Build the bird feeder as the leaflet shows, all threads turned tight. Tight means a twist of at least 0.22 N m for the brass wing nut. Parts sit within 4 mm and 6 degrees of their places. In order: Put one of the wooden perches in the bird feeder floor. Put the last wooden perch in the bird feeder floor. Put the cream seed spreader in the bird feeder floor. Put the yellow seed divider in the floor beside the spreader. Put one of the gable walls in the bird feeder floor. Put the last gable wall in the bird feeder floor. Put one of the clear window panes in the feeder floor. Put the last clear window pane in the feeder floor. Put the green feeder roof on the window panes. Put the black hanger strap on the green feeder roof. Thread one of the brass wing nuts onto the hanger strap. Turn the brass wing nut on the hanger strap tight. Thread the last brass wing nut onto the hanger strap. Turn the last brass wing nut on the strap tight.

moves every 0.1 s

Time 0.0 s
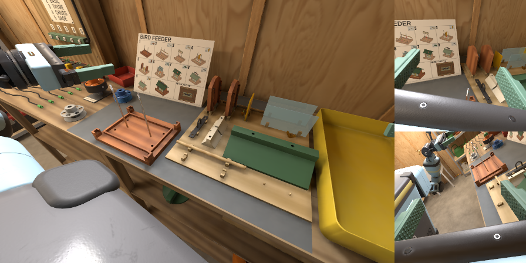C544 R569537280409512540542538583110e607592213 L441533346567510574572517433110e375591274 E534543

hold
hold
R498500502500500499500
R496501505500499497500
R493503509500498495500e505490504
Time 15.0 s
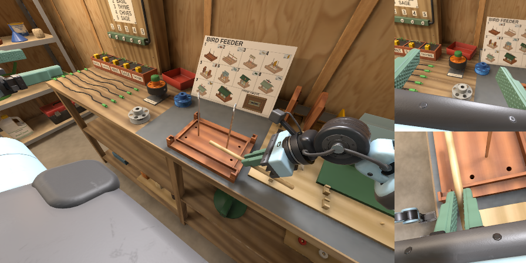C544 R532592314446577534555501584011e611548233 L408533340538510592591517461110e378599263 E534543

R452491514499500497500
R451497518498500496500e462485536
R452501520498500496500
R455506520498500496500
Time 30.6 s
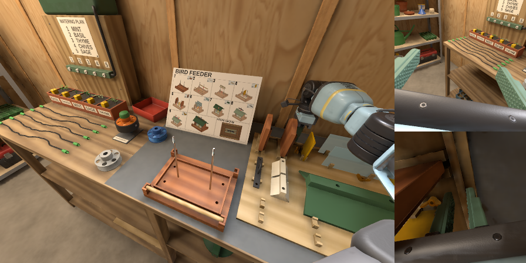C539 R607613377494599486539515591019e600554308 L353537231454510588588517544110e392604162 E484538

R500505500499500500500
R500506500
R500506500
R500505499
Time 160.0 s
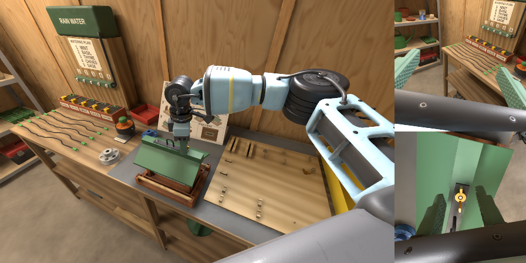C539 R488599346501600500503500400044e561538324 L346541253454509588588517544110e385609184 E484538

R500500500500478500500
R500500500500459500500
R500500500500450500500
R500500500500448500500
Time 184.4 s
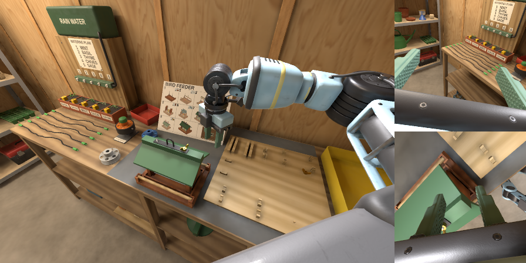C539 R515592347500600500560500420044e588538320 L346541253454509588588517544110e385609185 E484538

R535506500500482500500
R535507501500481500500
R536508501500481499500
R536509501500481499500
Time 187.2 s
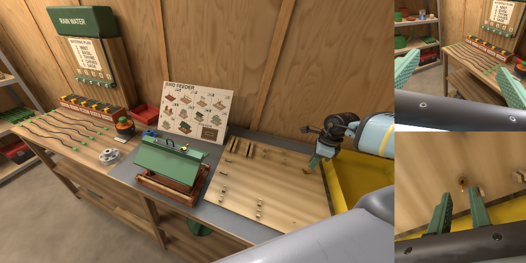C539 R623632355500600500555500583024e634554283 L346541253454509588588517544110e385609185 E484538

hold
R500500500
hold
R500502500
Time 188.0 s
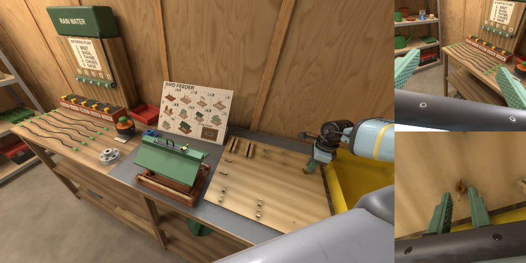C539 R624641356499600501551500586024e633554285 L346541253454509588588517544110e385609185 E484538

R500523500
R500518500
R500510500
hold
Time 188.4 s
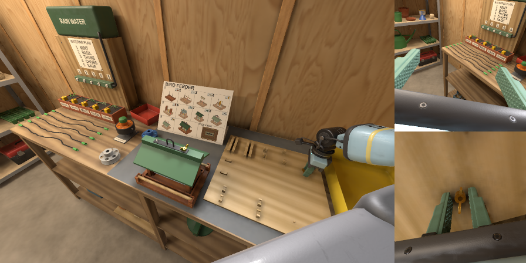C539 R624647356500600501551500586024e631557287 L346541253454509588588517544110e385609185 E484538

hold
R500500500500499500476
hold
hold
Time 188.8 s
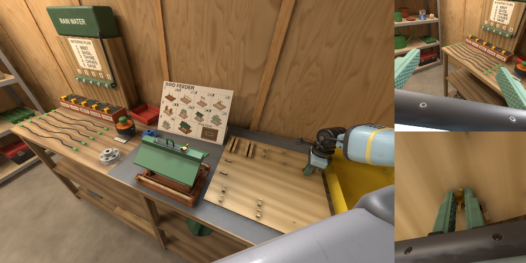C539 R624647356500600501550500587014e631557287 L346541253454509588588517544110e385609185 E484538

hold
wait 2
R499488500
R497476500500499500500
R485469499500494500500
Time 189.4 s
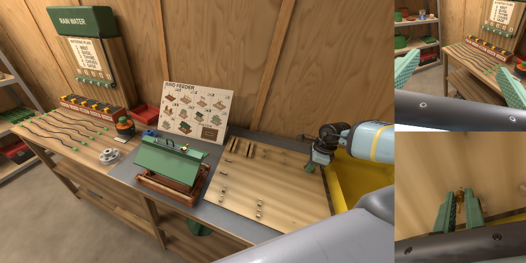C539 R622640356499600501549499587014e632555286 L346541253454509588588517544110e385609185 E484538

R470469498500488499500
R459469498500484499500
R455470497499481500500
R453470497499480500500
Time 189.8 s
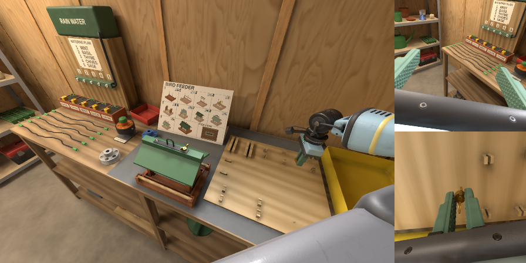C539 R605627355500600501525499597014e633553285 L346541253454509588588517544110e385609185 E484538

R453471498500481500500
R453471498500481500500
R453471498499481501500e489491516
R453474498499481500500e487490518
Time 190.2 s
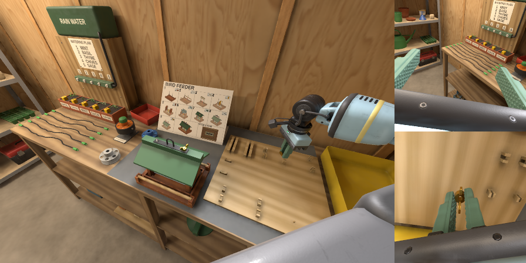C539 R584614354500600501496499600014e629550291 L346541253454509588588517544110e385609185 E484538

R453475498500481500500e485491520
R452477498500481500500
R451477499500481500500
R451479500500481500500
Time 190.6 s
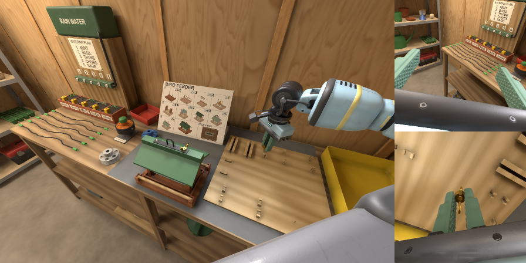C539 R566605353500600501471499596014e622546300 L346541253454509588588517544110e385609185 E484538

R451481500499481500500
R451483500499481500500
R450484501500481500500e468489523
R450486501500481500500e465489522
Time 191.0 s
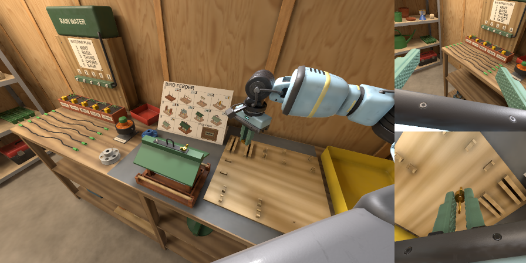C539 R542596353500600500442500581014e608543311 L346541253454509588588517544110e385609185 E484538

R450487502500481501500e463491521
R449489502500481501500
R449488502500481500500
R449488501500480500500
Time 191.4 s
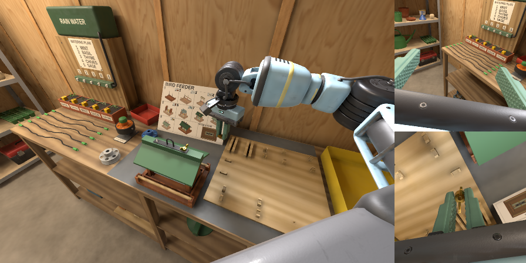C539 R522592354500600500423500564014e591539319 L346541253454509588588517544110e385609185 E484538

R449488501501480500500
R450489502501481500500
R450488502500481500500
R449489502500481500500
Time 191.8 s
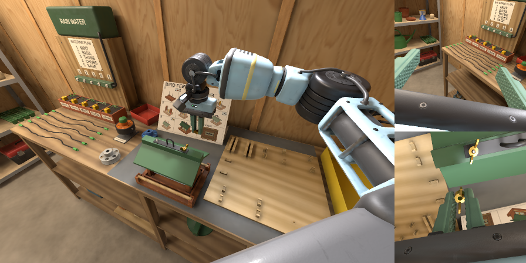C539 R500587355500600499408500538014e570537324 L346541253454509588588517544110e385609185 E484538

R449490502500481500500
R451492503501481500500
R454497504501481501500
R458504506500481501500
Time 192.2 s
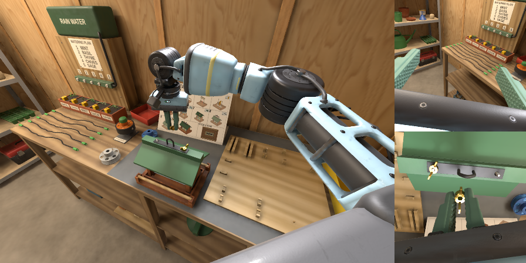C539 R478584356500600500400500510014e548536323 L346541253454509588588517544110e385609185 E484538

R462512508500481500500
R467517509501482500500
R471519510501484500500
R479516509501487500500
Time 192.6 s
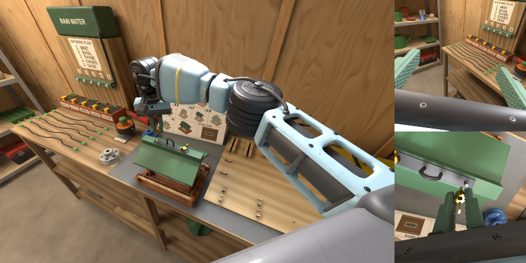C539 R464590359500600499401500483014e528540318 L346541253454510588588517544110e385609185 E484538

R485511505501487500500
R493506503500473500500
R498502501500459500500
R500500501500470500500
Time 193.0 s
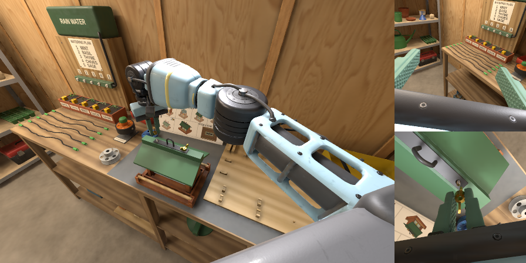C539 R459593361500600500419500441014e520543314 L346541253454509588588517544110e385609185 E484538

R500500500500489500500
hold
hold
hold
R501502499
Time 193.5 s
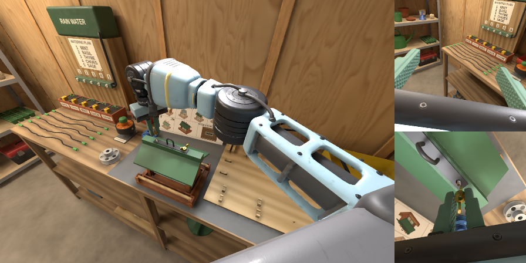C539 R459593361500600500422500438014e520543314 L346541253454509588588517544110e385609185 E484538

R502504498
R502505498
R502505498
R502505498
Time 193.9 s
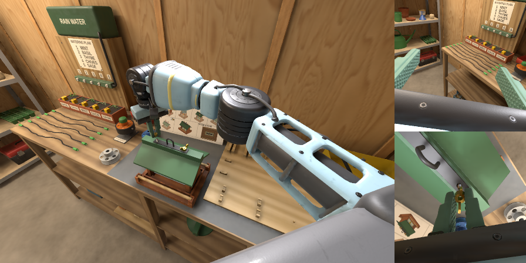C539 R460595360500600500421500438014e523543316 L346541253454509588588517544110e385609185 E484538

R502505498
R501505499
R501506499499500499500
R500505500
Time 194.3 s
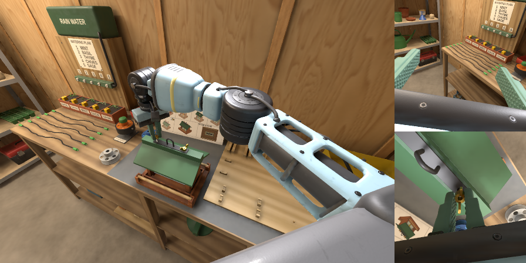C539 R461597359501600499421500438014e524545316 L346541253454509588588517544110e385609185 E484538

R500505500500500500500
R500504500
R500505500
R500505500
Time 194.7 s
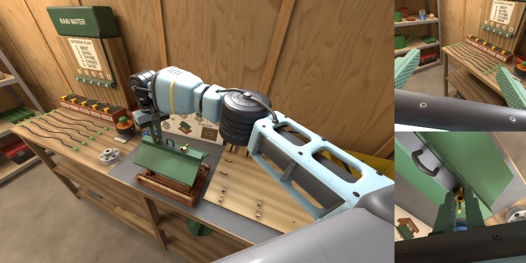C539 R461599359501600499421500438014e524546317 L346541253454509588588517544110e385609185 E484538

R500505500
hold
R500500500
hold
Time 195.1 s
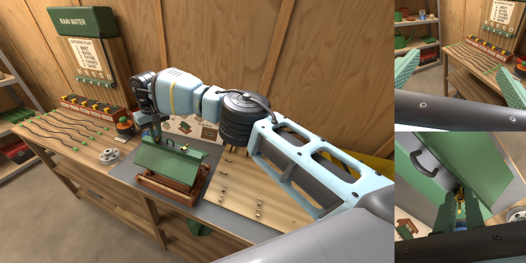C539 R461600359501600499421500438014e524546317 L346541253454509588588517544110e385609185 E484538

hold
hold
hold
hold
R500500500500522500500
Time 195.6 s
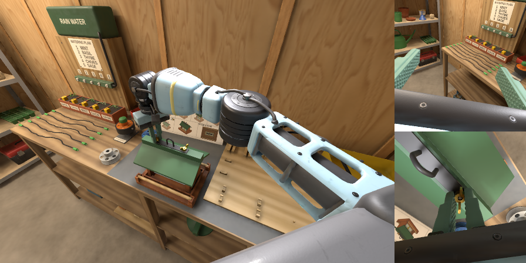C539 R461600359501600499421500438014e524546317 L346541253454509588588517544110e385609185 E484538

R500500500500545499500
R500500500501553499500
R500500500501553500500
R500500500501554500500
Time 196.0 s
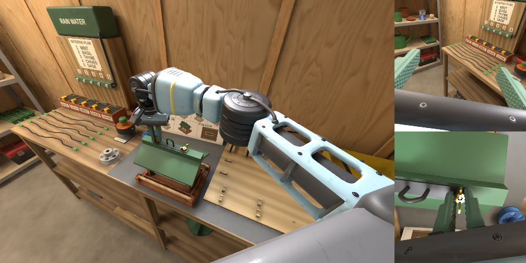C539 R461600359501600499401501516014e524546317 L346541253454509588588517544110e385609185 E484538

R500500500500554500500
R500500500500554500500
R500500500500554500500
R500500500500554500500
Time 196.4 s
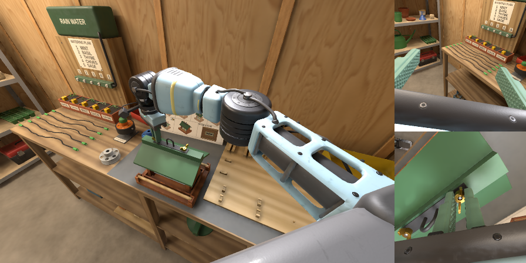C539 R461600359501600499444501583014e524546317 L346541253454509588588517544110e385609185 E484538

R499500500500554500500
R499500500501554499500
R499500500501553499500
R499500500500554500500
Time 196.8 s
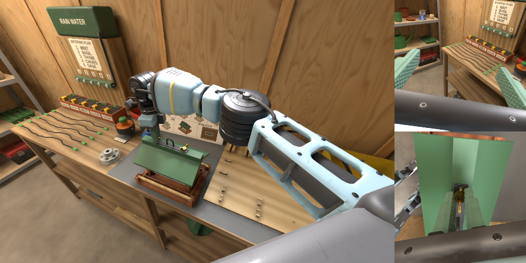C539 R461600359502600499521500598014e524545317 L346541253454509588588517544110e385609185 E484538

R499500501500554500500
R499500501501554500500
R499500501501554500500
R499500501501553500500
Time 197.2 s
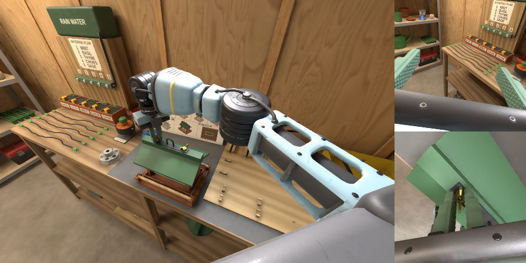C539 R461600359501600499579500561014e524545317 L346541253454509588588517544110e385609185 E484538

R500500501501554500500
R500500501501554500500
R500500501500554500500
R500500501500554499500
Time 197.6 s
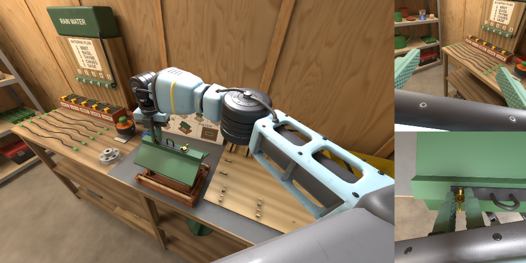C539 R461600359501600499599499485014e524545317 L346541253454509588588517544110e385609185 E484538

R500500501501554499500
R500500501501554499500
R500500501500554500500
R500501501500554500500
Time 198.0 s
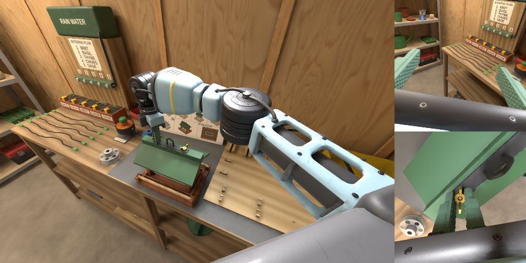C539 R461600359501600499557499418014e524545317 L346541253454509588588517544110e385609185 E484538

R500501501500554499500
R500501501500554499500
R501501501501550500530
R501501500501531500500
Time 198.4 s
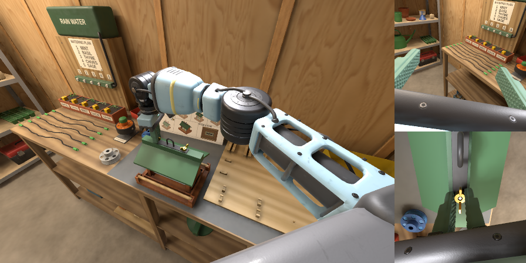C539 R461600359501600500476500403022e524544317 L346541253454509588588517544110e385609185 E484538

R500500500500511500500
R499499500
hold
hold
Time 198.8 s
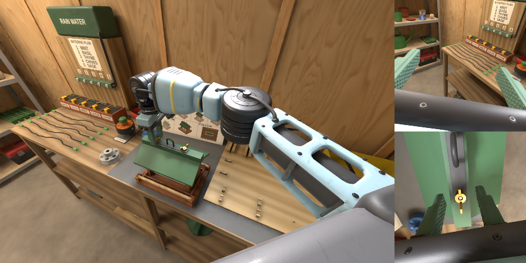C539 R461600359501600499472500404044e524544317 L346541253454509588588517544110e385609185 E484538

R500501500500497500500
R500501500500479500500
R500500500500459500500
R500499500500449500500
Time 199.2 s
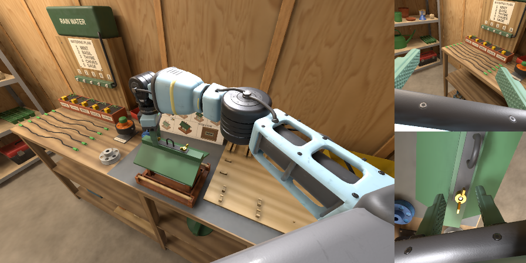C539 R461600359501600500513499401044e524545317 L346541253454509588588517544110e385609185 E484538

R500500500500448500500
R500500500500448500500
R500500500499448500500
R500499500499448500500
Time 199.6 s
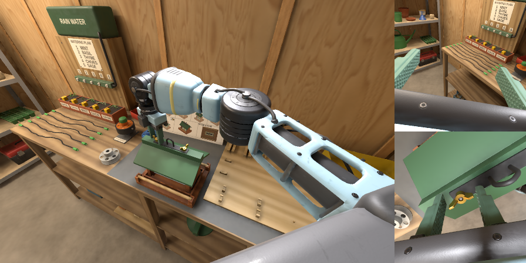C539 R461600359501600499579498439044e524545316 L346541253454509588588517544110e385609185 E484538

R500500500500448500500
R500500500500448500500
R500500500500448500500
R500500500500448501500
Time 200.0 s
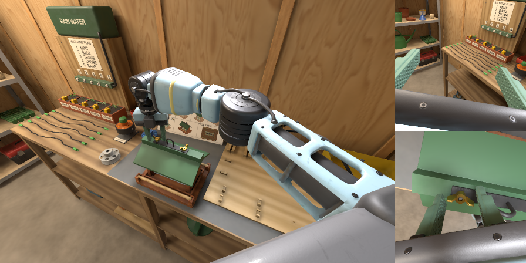C539 R461600359501600499599499512044e524545316 L346541253454509588588517544110e385609185 E484538

R500500500500448501500
R500500500500448500500
R500500500500448500500
R500500500499448500500
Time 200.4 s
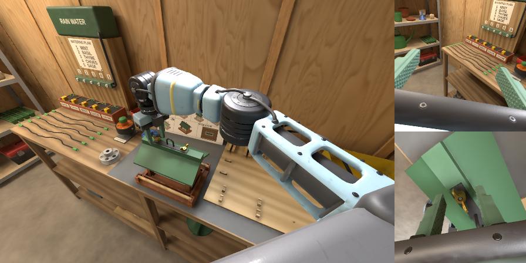C539 R461600359501600500562500579044e524545317 L346541253454509588588517544110e385609185 E484538

R500500500499448500500
R500500500500448500500
R500500500500449501500
R500499500499448501500
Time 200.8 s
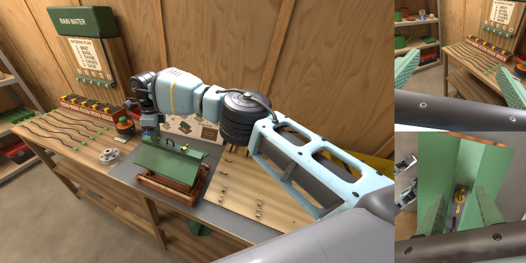C539 R461600359501600500498500600044e524546317 L346541253454509588588517544110e385609185 E484538

R500499500499448500500
R500500500500448500500
R500500500500448500500
R500500500500448500500
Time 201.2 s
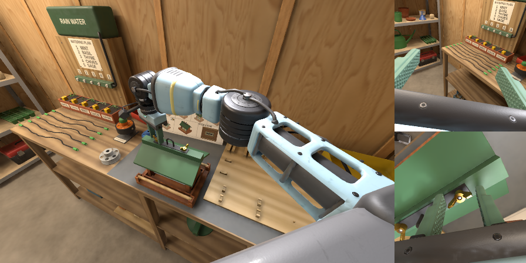C539 R461600359501600499422501562044e524546317 L346541253454509588588517544110e385609185 E484538

R500500500500448500500
R500500500499448500500
R500500500499448500500
R500500500500449501500
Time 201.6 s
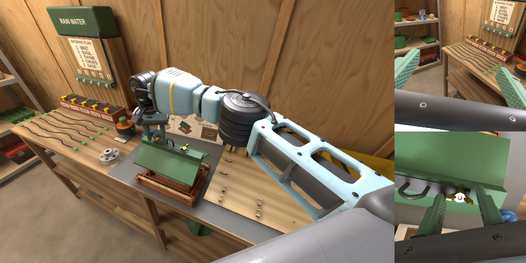C539 R461600359501600499401501489044e524546316 L346541253454509588588517544110e385609185 E484538

R500500500500448501500
R501499500500448500500
R500499500500452500500
R500500500500470500500
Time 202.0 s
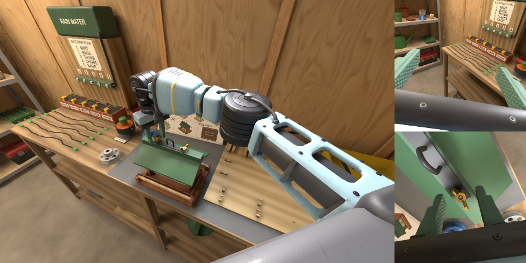C539 R461599359501600499428500430044e524546317 L346541253454509588588517544110e385609185 E484538

hold
hold
R500500500500500500460
R500500500500500500460
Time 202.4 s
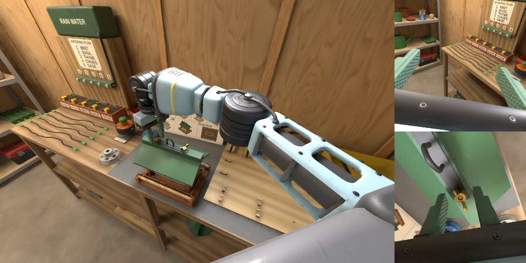C539 R461600359501600499435500424037e524546317 L346541253454509588588517544110e385609185 E484538

R500500500500500500463
hold
hold
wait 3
R500500500500522500500
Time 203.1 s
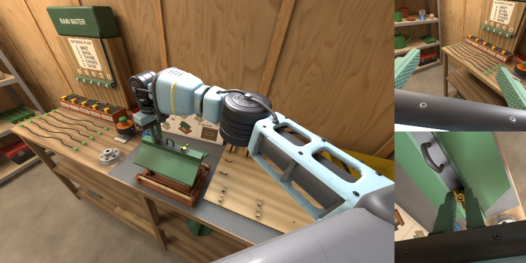C539 R461600359501600499435500424014e525546317 L346541253454509588588517544110e385609185 E484538

R500500500500543500500
R500500500500551499500
R500500500500552499500
R500500500500552500500
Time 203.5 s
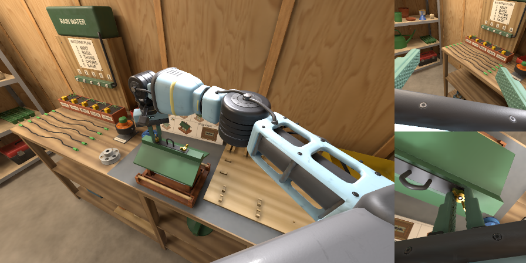C539 R461600359501600499403501474014e524546317 L346541253454509588588517544110e385609185 E484538

R500500500501552500500
R500500500501552500500
R500500500500552500500
R500500500500552500500
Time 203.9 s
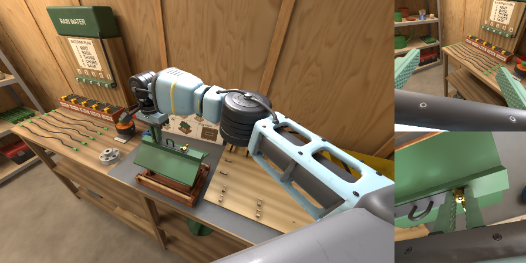C539 R461600359501600499413501549014e524546317 L346541253454509588588517544110e385609185 E484538

R500500500500552500500
R500500500500552500500
R500500500500553499500
R500500500500552499500
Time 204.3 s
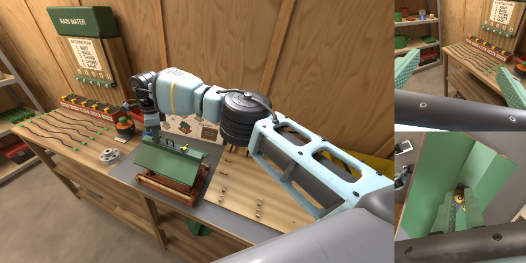C539 R461600359501600499483501599014e524546317 L346541253454509588588517544110e385609185 E484538

R500500500501552499500
R500500500501552500500
R500500500500552500500
R500500500500552500500
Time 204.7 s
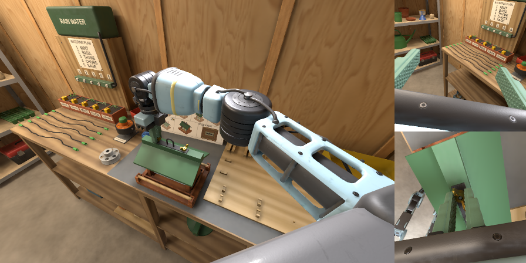C539 R461600359501600499557500582014e524546317 L346541253454509588588517544110e385609185 E484538

R500500500500552499500
R500500500500552499500
R500500500501552499500
R500500501501552500500e501495500
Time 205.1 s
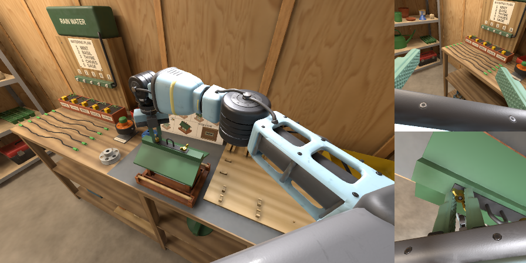C539 R461600359501600499598499518014e524546317 L346541253454509588588517544110e385609185 E484538

R500500500501552500500
R500500500500552499500
R500500500500552499500
R500500500500552500500
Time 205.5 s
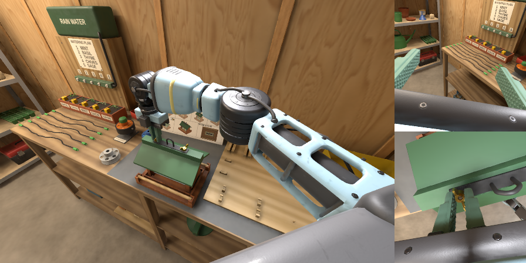C539 R461600359501600499582498443014e524544316 L346541254454509588588517544110e385609185 E484538

R500500500501552500500
R500500500501552500500
R500500500500552500500
R500500500500552500500
